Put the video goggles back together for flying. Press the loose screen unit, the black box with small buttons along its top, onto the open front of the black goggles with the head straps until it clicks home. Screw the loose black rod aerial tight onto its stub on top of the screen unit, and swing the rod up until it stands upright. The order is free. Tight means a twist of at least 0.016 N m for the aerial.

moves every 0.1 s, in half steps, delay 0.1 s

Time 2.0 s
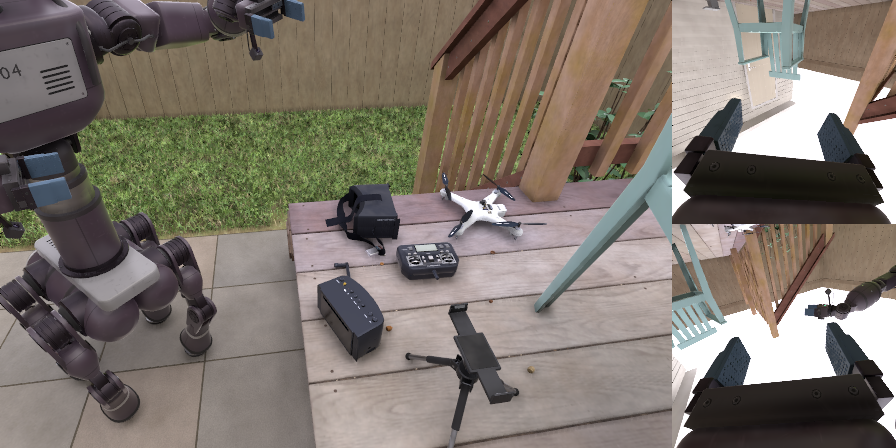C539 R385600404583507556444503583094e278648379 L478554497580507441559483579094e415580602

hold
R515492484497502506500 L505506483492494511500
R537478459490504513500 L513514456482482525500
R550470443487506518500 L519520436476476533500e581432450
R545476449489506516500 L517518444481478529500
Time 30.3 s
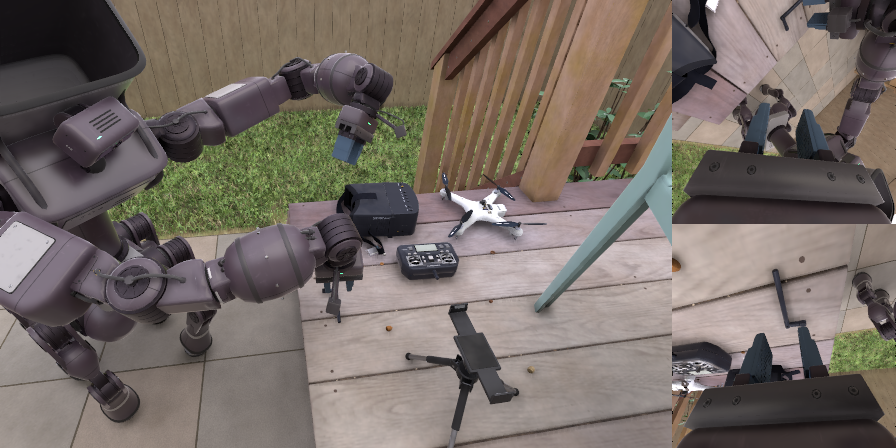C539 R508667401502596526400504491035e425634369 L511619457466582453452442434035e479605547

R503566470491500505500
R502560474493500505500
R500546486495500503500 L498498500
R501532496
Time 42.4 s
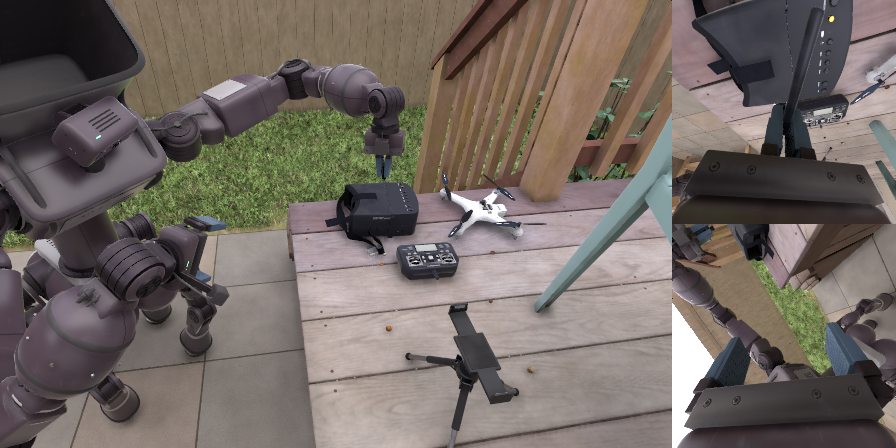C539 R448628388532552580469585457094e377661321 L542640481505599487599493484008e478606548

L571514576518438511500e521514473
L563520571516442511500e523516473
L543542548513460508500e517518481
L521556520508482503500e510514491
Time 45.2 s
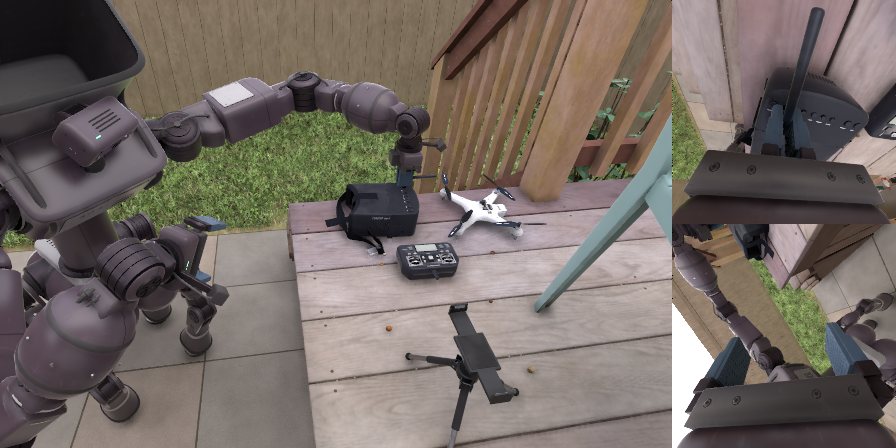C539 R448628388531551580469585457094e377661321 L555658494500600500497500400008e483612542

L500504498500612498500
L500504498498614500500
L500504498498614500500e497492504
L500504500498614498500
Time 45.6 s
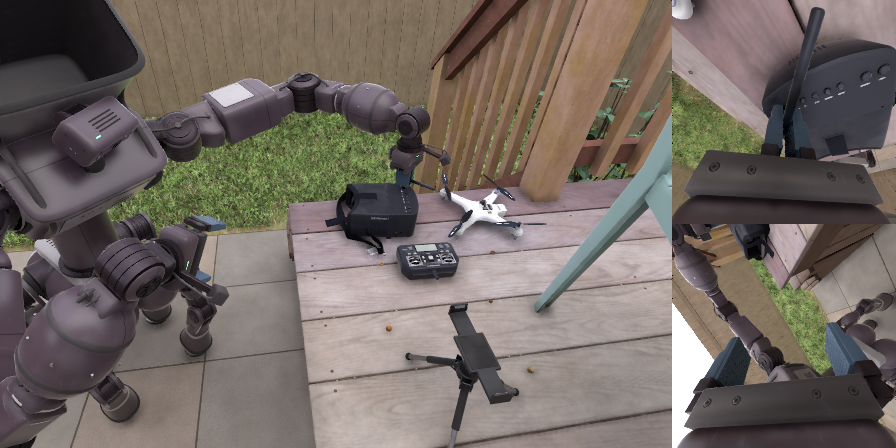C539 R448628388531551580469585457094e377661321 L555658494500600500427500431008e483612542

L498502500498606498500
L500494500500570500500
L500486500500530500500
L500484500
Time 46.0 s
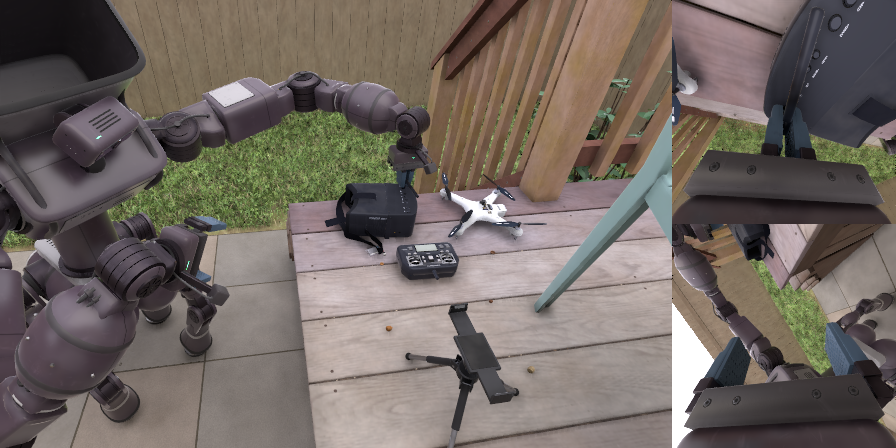C539 R448628388531552580469585457094e377661321 L555657494500600500403500476008e483612542

hold
hold
hold
hold
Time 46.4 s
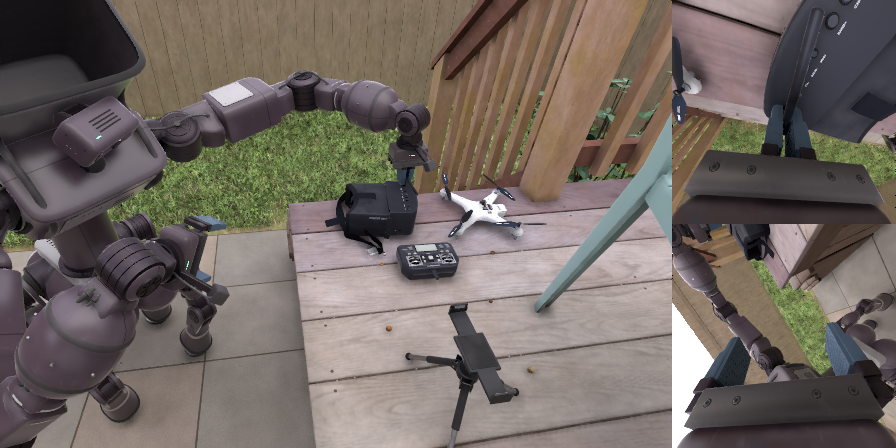C539 R448628388531552580469585457094e377661321 L555656494500600500403500476008e483612542

hold
L500508498
L500516498498500500540
L500514500498500500540
L500504502500500500540
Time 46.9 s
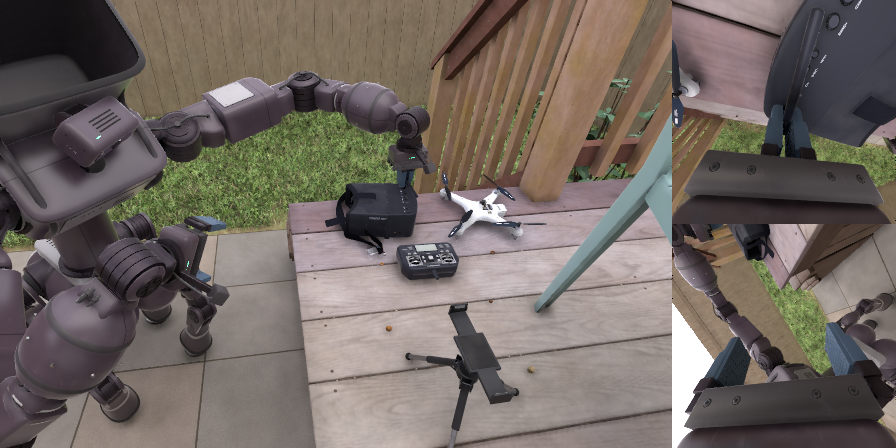C539 R448628388531552580469585457094e377661321 L555658494501600499403500476008e483612542

L498502500500500500540
L500502500500500500540
L500500500500500500540
L500500500500500500540
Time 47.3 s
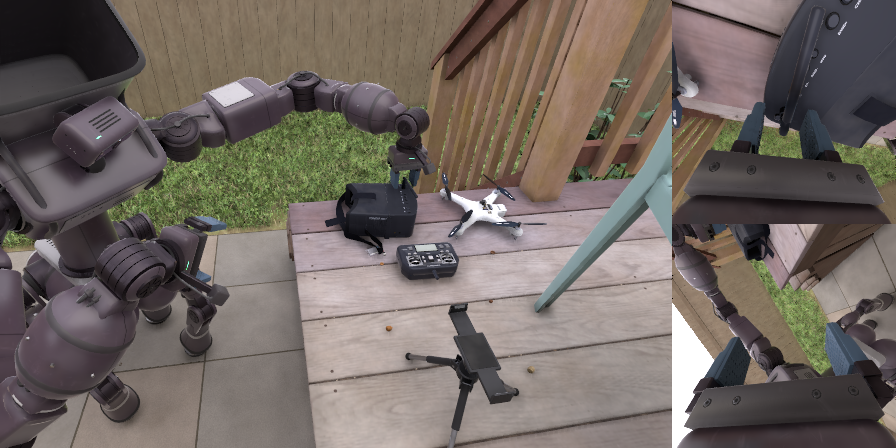C539 R448628388531552580469585457094e377661321 L555658494501600500403500476059e483612542

L500500500500500500535
L500500500
hold
L501500494
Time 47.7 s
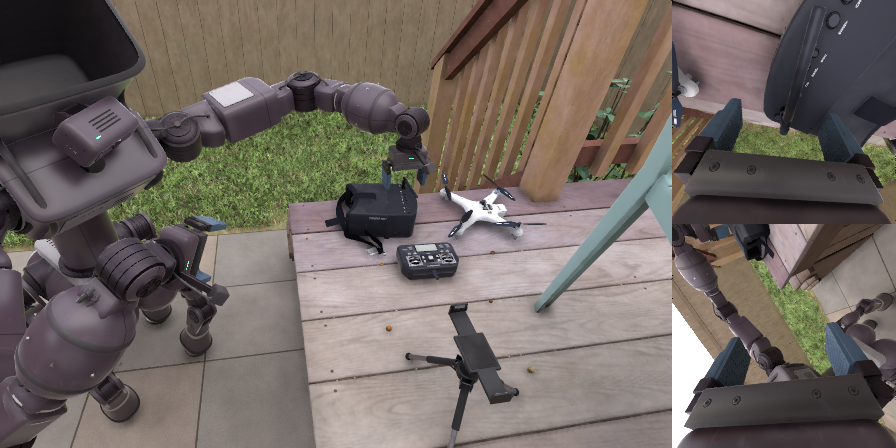C539 R448628388531551580469585457094e377661321 L555658494501600500403500476094e483612542

L503496472
L505494446
L495494432
L480498434
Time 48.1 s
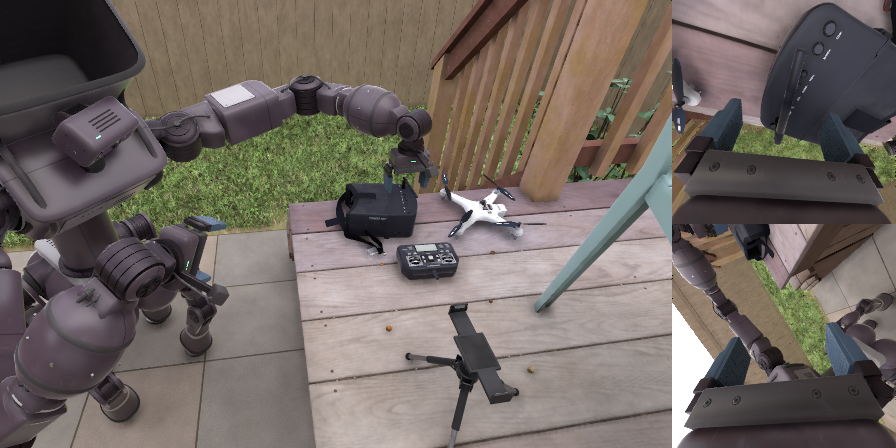C539 R448628388531552580469585457094e377661321 L555657483500600500403500476094e486614538

L462498447
L448498457
L437500474
L433502489
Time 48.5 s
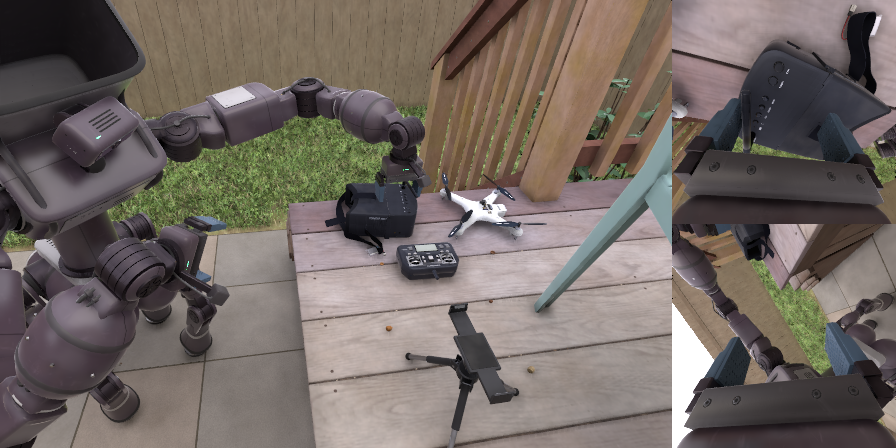C539 R448628388531551580469585457094e377661321 L544657476501600500403501476094e485614539

L432500509500500502500
L435500524
L443500539
L453500551
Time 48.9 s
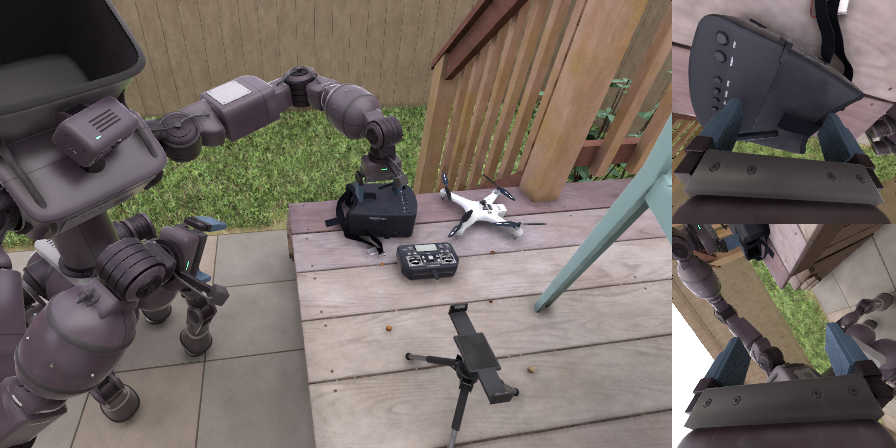C539 R448628388531551580469585457094e377661321 L532657481501600500403501476094e479608548

L468500560
L483500566
L503500569
L517500568
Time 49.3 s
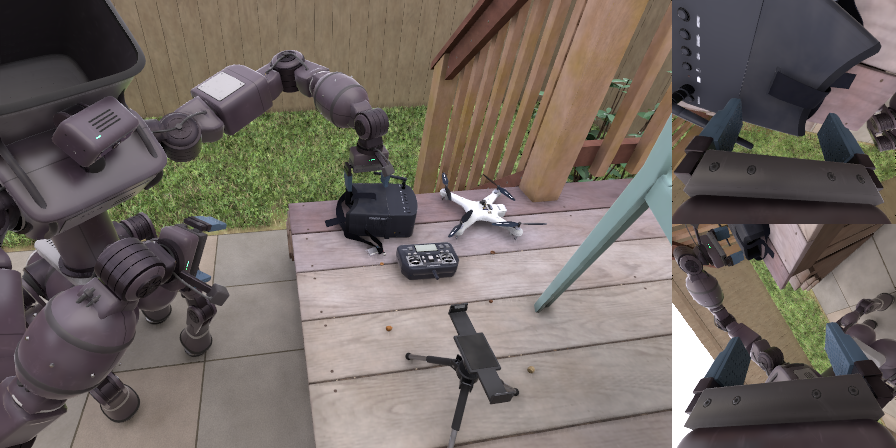C539 R448628388531551580469585457094e377661321 L529657493500600500403500476094e470600555

L535500558
L546502550
L559502536
L565500521
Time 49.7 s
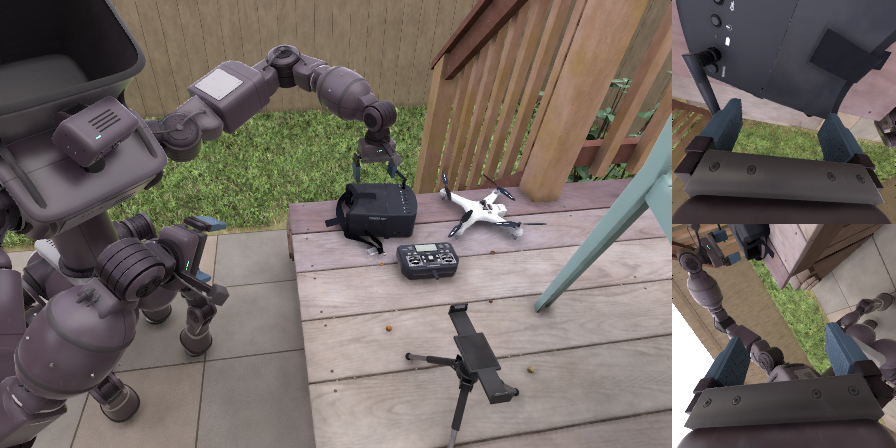C539 R448628388531552580469585457094e377661321 L539657504500600500403500476094e469600556

L569500501
L569500487
L561500472
L553500458
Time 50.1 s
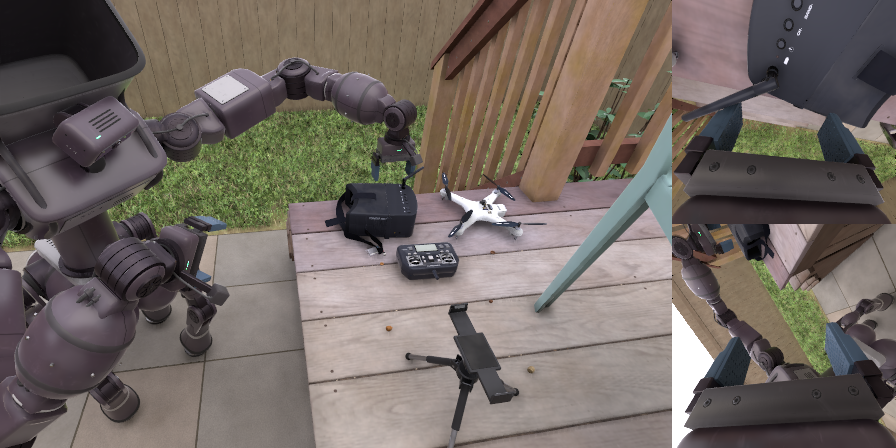C539 R448628388531552580469585457094e377661321 L551657501500600499403499476094e478608548

L540500444e543532450
L527500435e534522453
L509498431
L495500432
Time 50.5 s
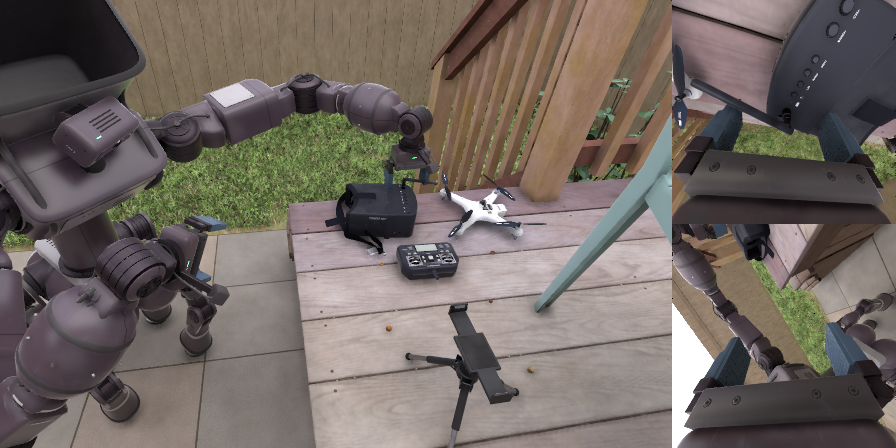C539 R448628388531552580469585457094e377661321 L557657489500600500403500476094e486614539

L476500435
L463498443
L460498459
L466500474
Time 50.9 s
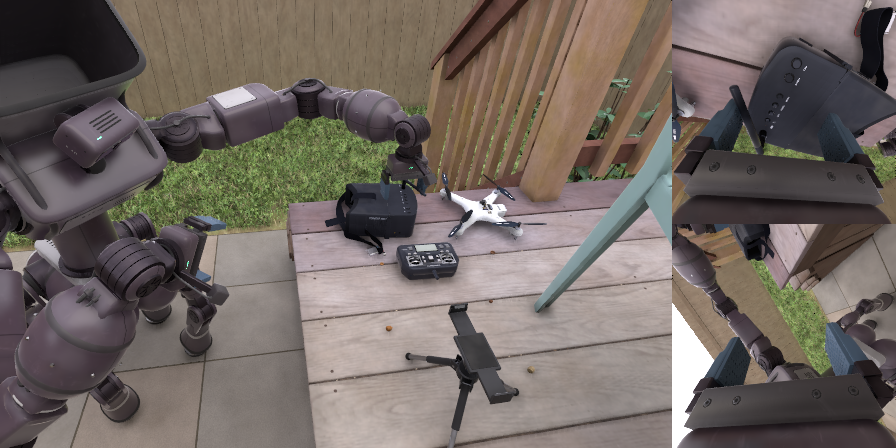C539 R448628388531551580469585457094e377661321 L551657478500600500403500476094e487615536

L472502487
L477500492
L487500496
hold
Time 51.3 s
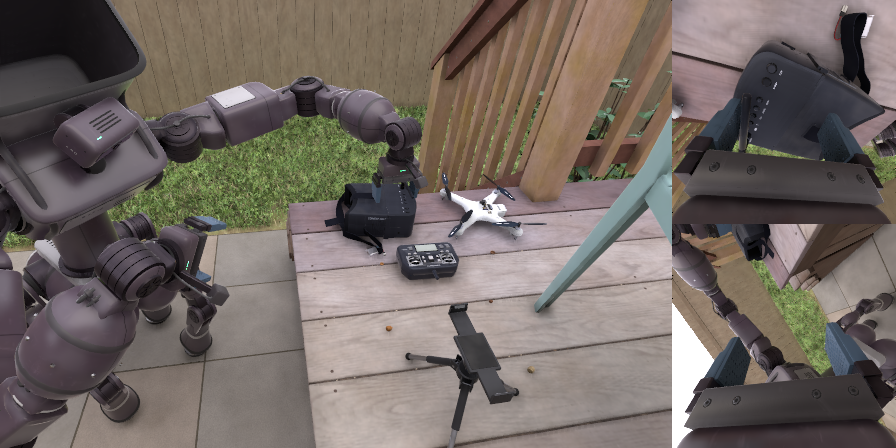C539 R448628388531551580469585457094e377661321 L546657476500600500403500476094e486614538

hold
hold
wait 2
L506502503512502502500
L513502508526504504461
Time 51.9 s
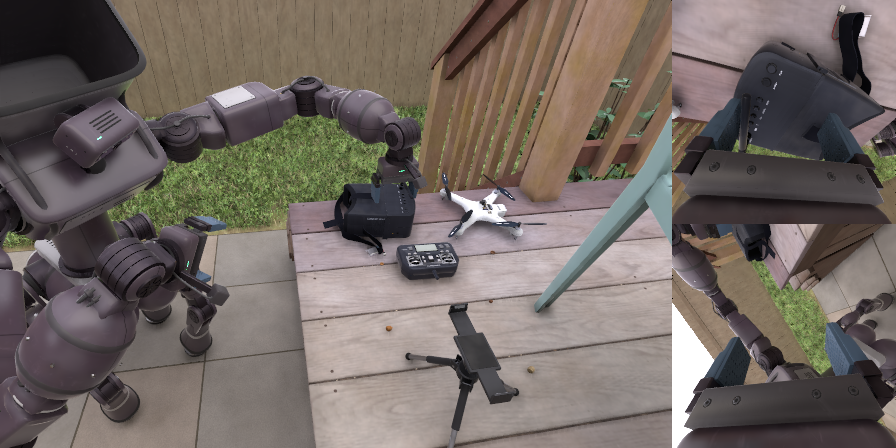C539 R448628388532552580469585457094e377661321 L546657476500600502403500476094e486614537

L519502507535504508500
L521498509535504508500
L519498509535506508500
L519498509536506506500
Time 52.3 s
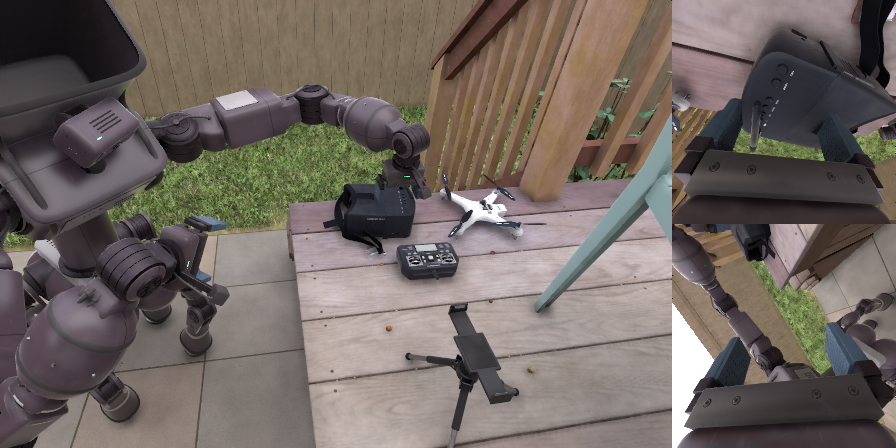C539 R448628388531552580469585457094e377661321 L550657478495596526402500479075e492618527

L519500507536506506500
L519498507534506506500e516498450
L517498507533506507500e512480449
L517496509532504505500e510466451
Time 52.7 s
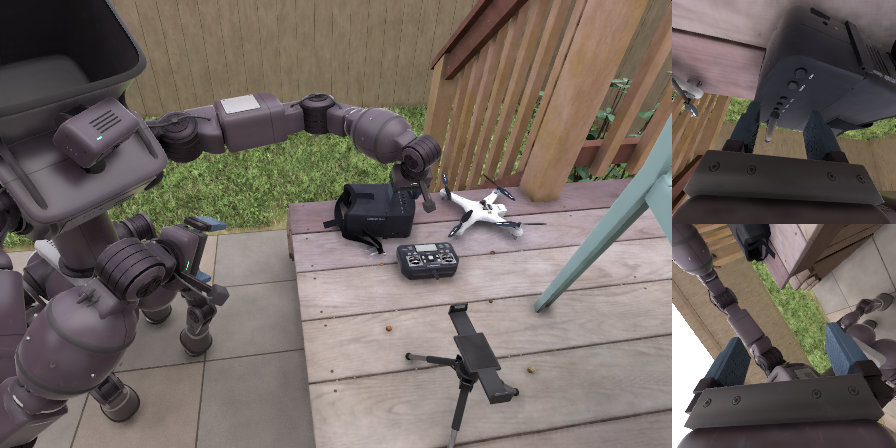C539 R448628388531552580469585457094e377661321 L554657479492589545401500483055e495618517

L511496506522502504500e506474466
Le502488486
L502500502
L500500500500500500460
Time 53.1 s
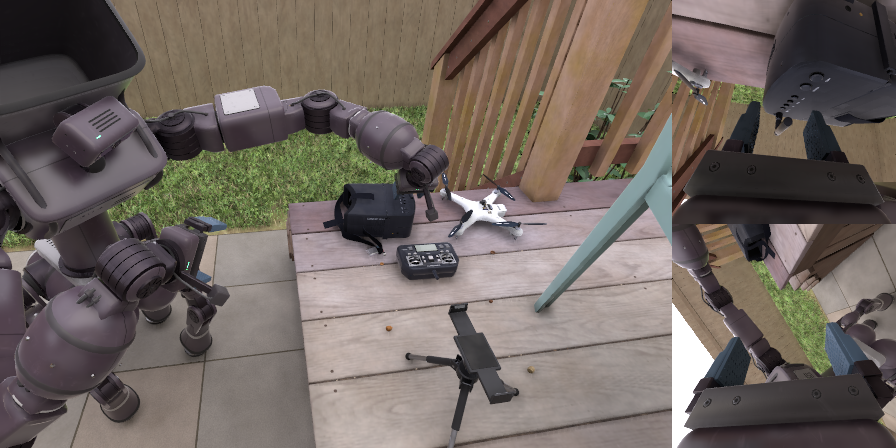C539 R448628388531551580469585457094e377661321 L555656480491582556401500484055e496614512

L500500500500500500460
L500500500500500500460
hold
hold
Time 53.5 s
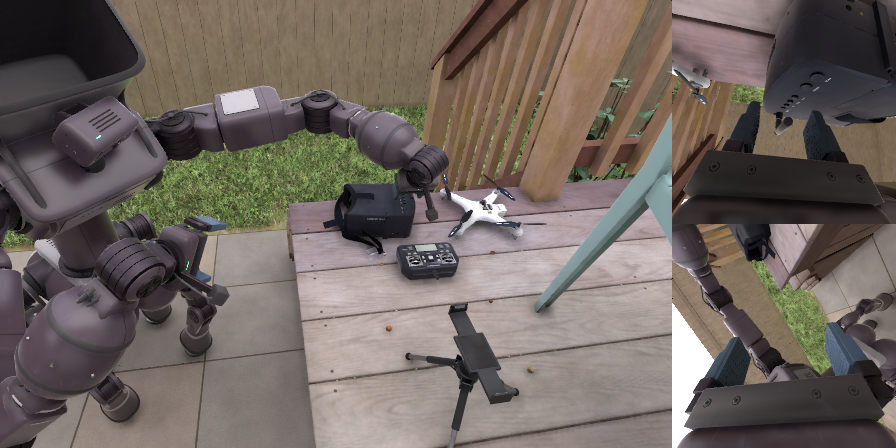C539 R448628388531552580469585457094e377661321 L555656480491582556401500484049e496614512

L500502498500500500460
L500500500500500500472
L500500500
hold
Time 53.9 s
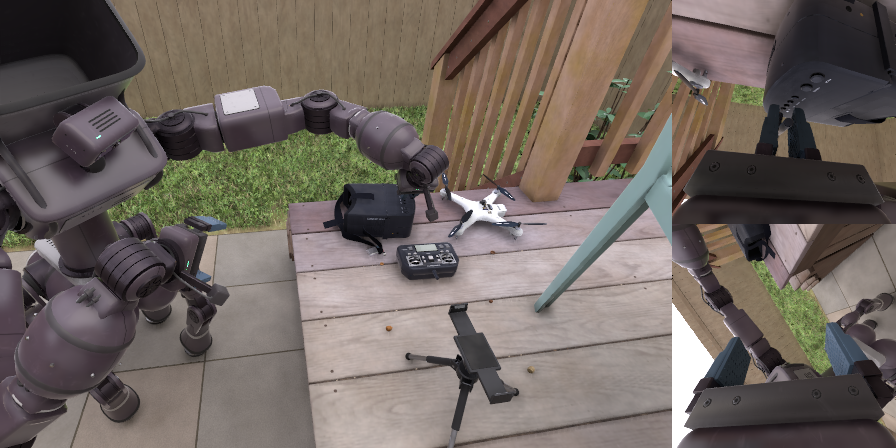C539 R448628388531551580469585457094e377661321 L555656480491582556401500484015e496614512

hold
hold
hold
hold
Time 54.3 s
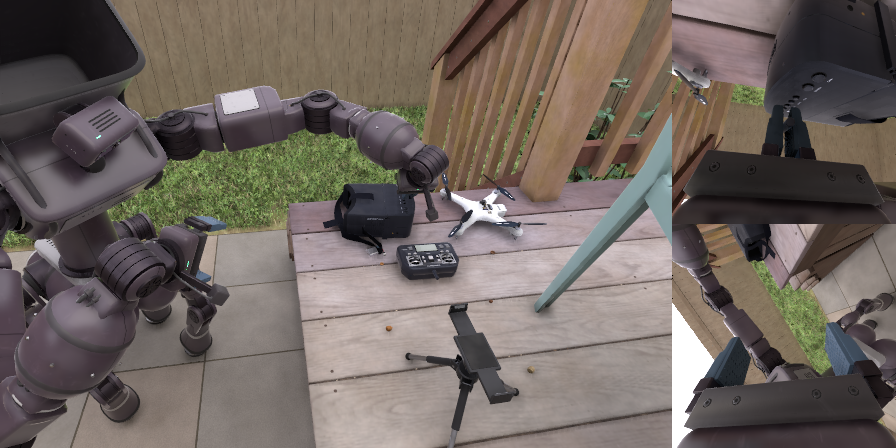C539 R448628388531551580469585457094e377661321 L555656480491582556401500484007e496614512

hold
L500500500498500500500
L500494498486502498500
L498488498472502495500
L498484498461500494500
L500484498457500493500
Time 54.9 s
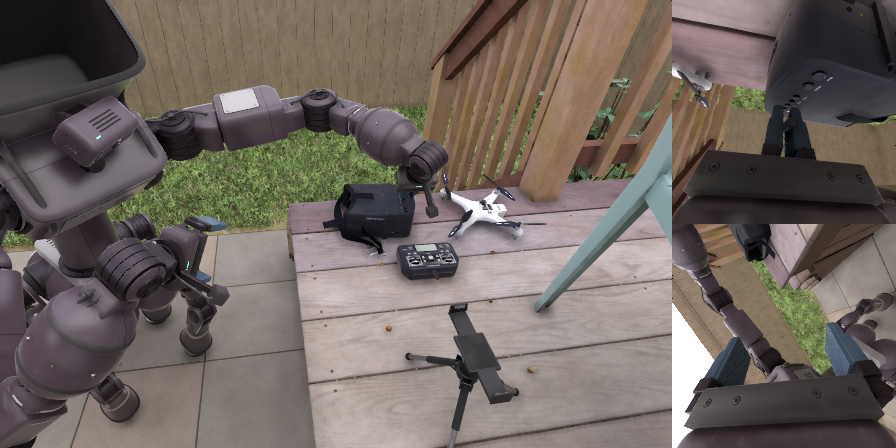C539 R448628388531551580469585457094e377661321 L555655480493588547401500485007e494613518

L500484498457500493500
L500484500457502493500
L500484502457502493500
L499484504457500493500
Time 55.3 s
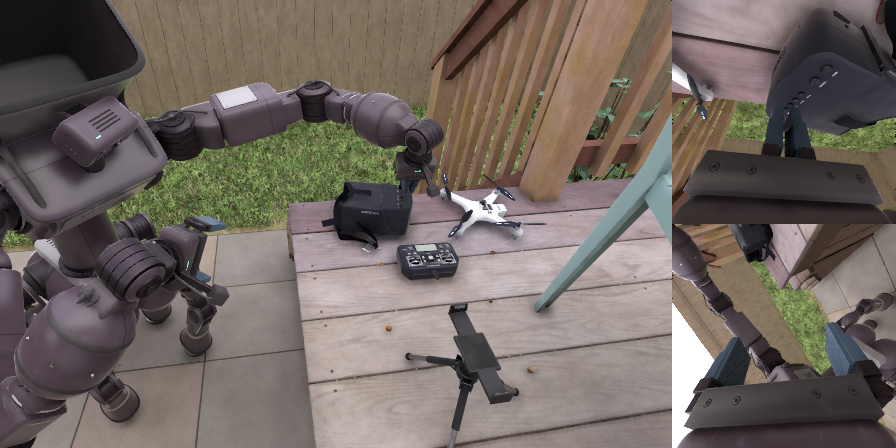C539 R448628388531551580469585457094e377661321 L555651480497598521401500486007e490611528

L499486504456500495500
L499486506456500495500
L499486506456502495500
L499486506457502493500
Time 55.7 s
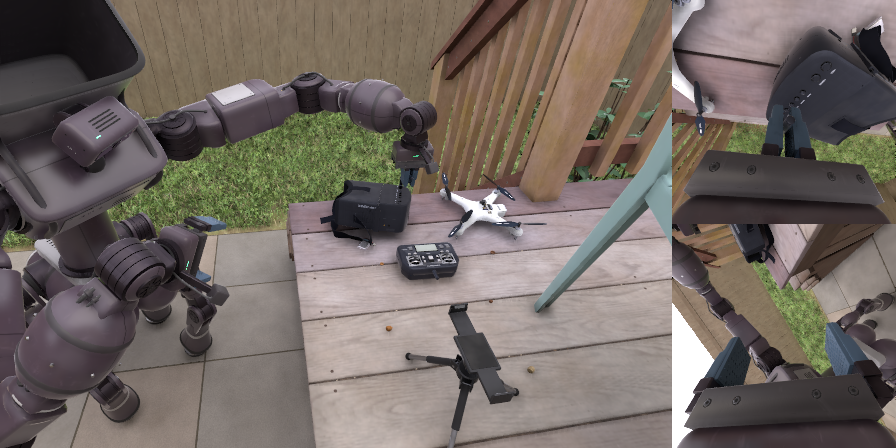C539 R448628388531551580469585457094e377661321 L555648481501600491401500487007e485609538

L499488508456500495500
L498488510456500495500
L500488512456500495500
L500490512457500493500
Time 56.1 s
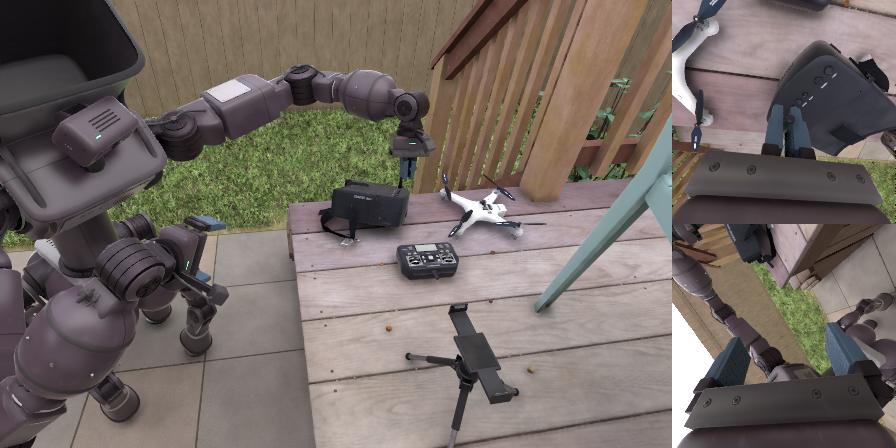C539 R448628388531551580469585457094e377661321 L554645483504594467401500488007e479607546

L498490512456500495500
L498488514458500495500
L499490516460500495500
L497490516460502495500
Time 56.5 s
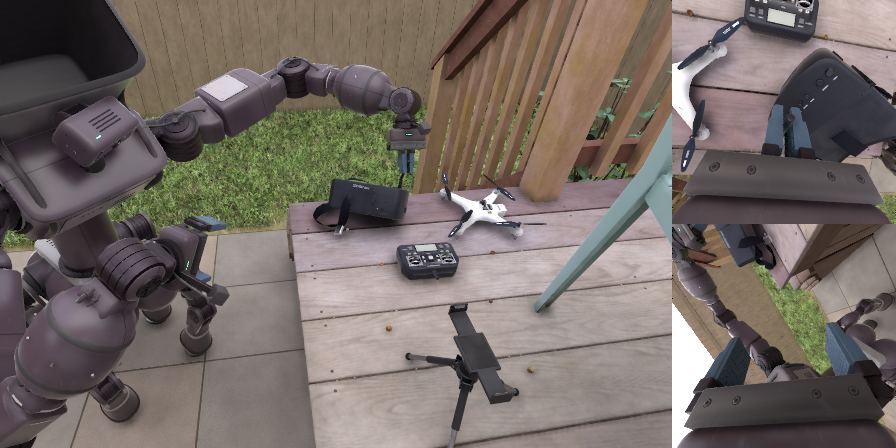C539 R448628388531551580469585457094e377661321 L554643486506581441401500489007e473604553

L497490518460502495500
L499490518460502495500
L500494514470500497500
L499498506480502499500
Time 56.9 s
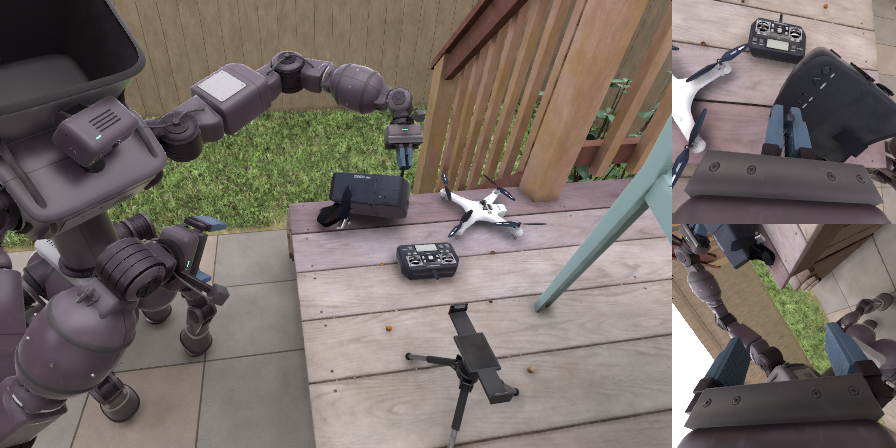C539 R448628388531552580469585457094e377661321 L554641489508562422400500490007e470603556

L499498504488502498500
L499496506488502498500
L499496506488502498500
L500496502488504500500
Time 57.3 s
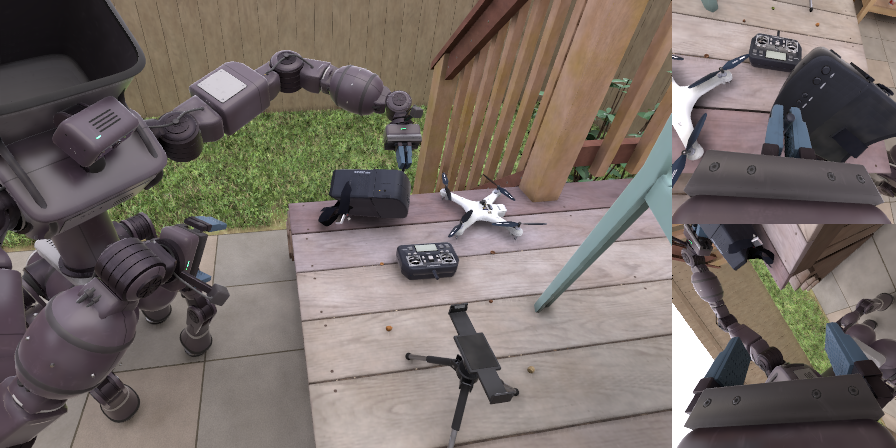C539 R448628388531552580469585457094e377661321 L554641490507555417400500491007e469604557

L500500500492510501500
L498500498496514501500
L498498498
L498498498502504500528
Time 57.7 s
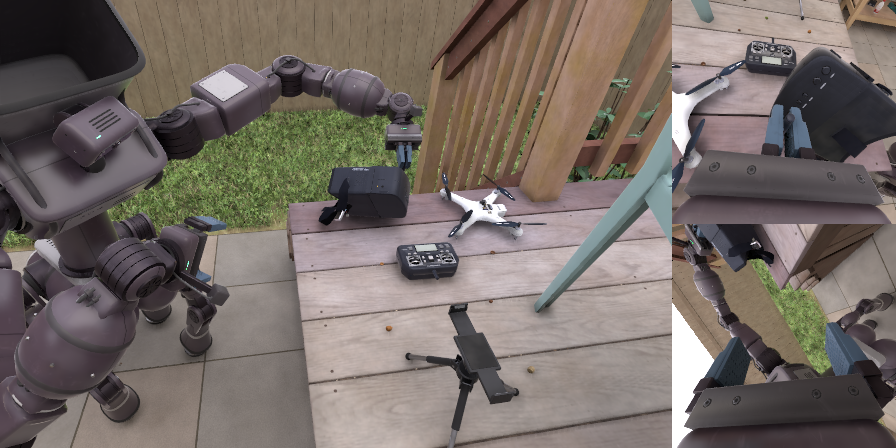C539 R448628388531552580469585457094e377661321 L554641490501551414400500498007e471606556

hold
hold
hold
hold
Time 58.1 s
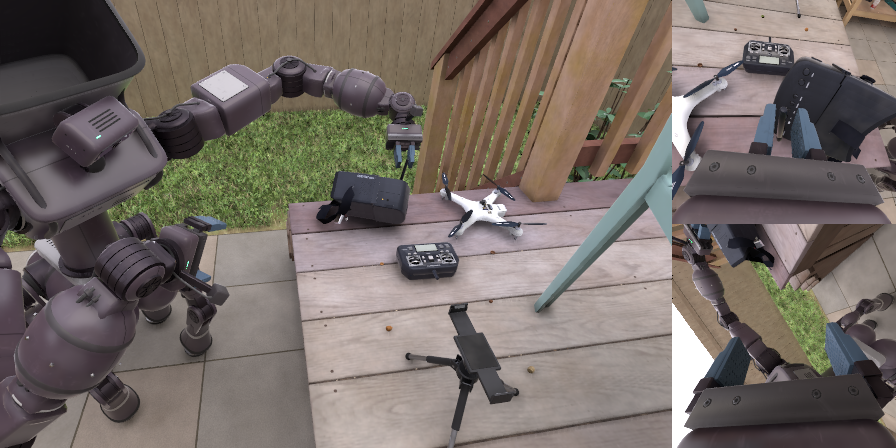C539 R448628388531552580469585457094e377661321 L554641490501552414400500499035e471606556

hold
hold
hold
hold
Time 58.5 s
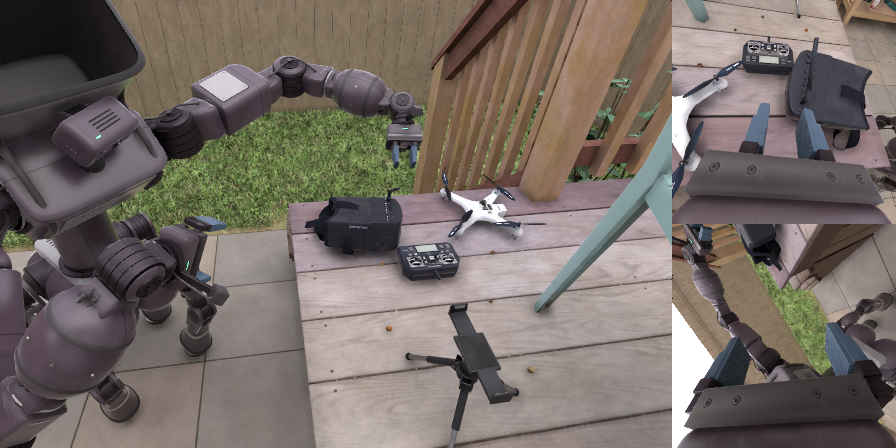C539 R448628388531551580469585457094e377661321 L554641490501552414400500499035e471606556

hold
hold
hold
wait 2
L493506481519488495500
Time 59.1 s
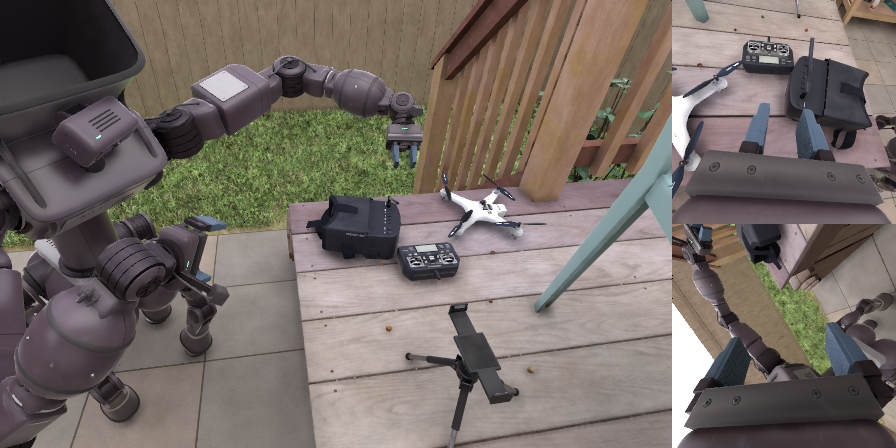C539 R448628388531551580469585457094e377661321 L554641490501552414400500499035e471606556

L486508461540476490500
L480506450551470486500
L483504453551468486500
L483508455549470486500
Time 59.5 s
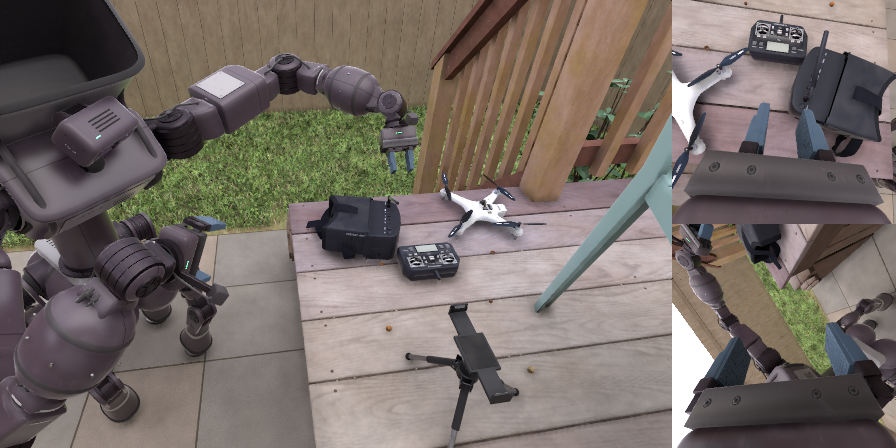C539 R448628388531552580469585457094e377661321 L551642482520574436402511482035e468605558

L483504455549470486500
L481504456551468486500
L483504455553466484500
L481504452555464485500
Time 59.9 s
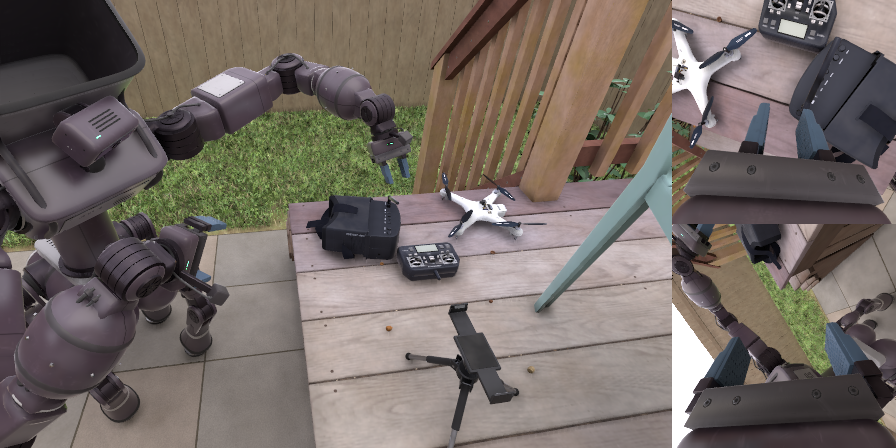C539 R448628388531552580469585457094e377661321 L547643473539588471410529468035e474604553

L480500450555464485500
L478498452557464483500
L478498452557464483500e564504395
Re502502502 L482504459553466484500e556502394
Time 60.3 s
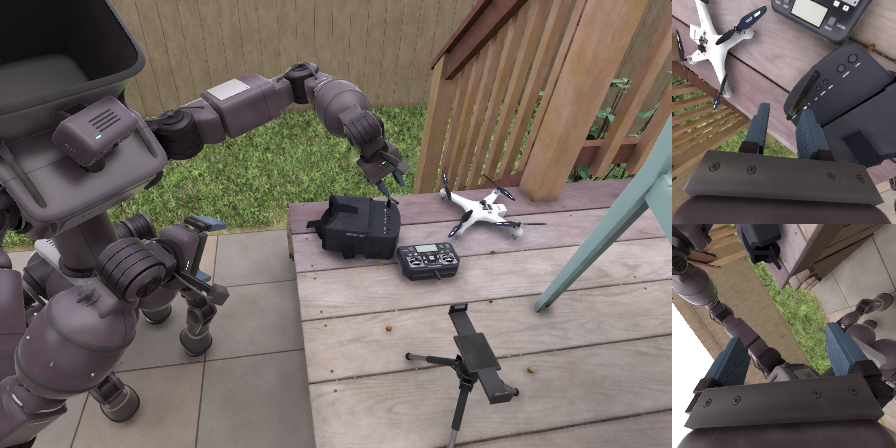C539 R448628388531552580469585457094e377661321 L542643463550585516423552463035e486606535

L496516477540472488500
L511534496528482492500
L522538512515490496500
L519532517
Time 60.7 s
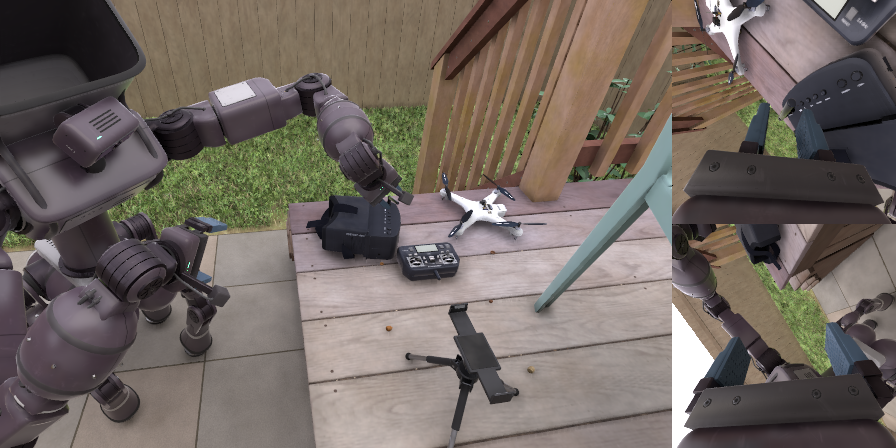C539 R448628388531551580469585457094e377661322 L543648460551575541432565465035e492607523

L514522514
hold
L500500500
hold
